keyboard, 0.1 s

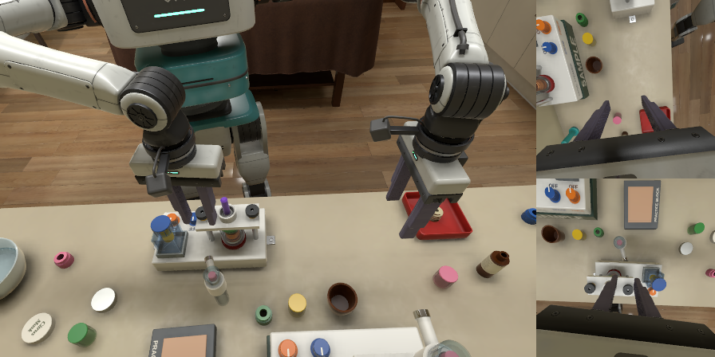R -148 463 310, 0 100 0, -100 0 8, 38. L 228 466 309, 0 100 0, -2 0 100, 72. Base. Camera 663, -3 76 65, 100 4 0

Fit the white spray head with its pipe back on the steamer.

R> d1 s4 q11
